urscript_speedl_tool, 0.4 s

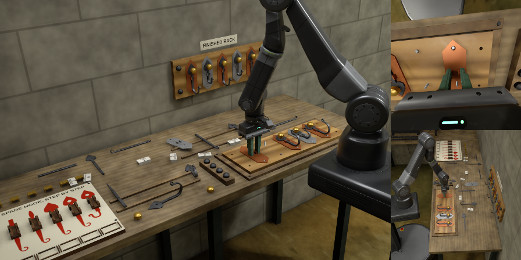R 180 735 1328, 0 100 0, -85 0 -53, 20. Base. Camera 1572, -2 43 90, 100 5 0

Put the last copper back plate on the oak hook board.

speedl(in_tool([0.000, 0.001, -0.001, 0.00, 0.00, 0.00]), a=5)
rq_move(166)
set_base([0.000, 0.000, 0.000])
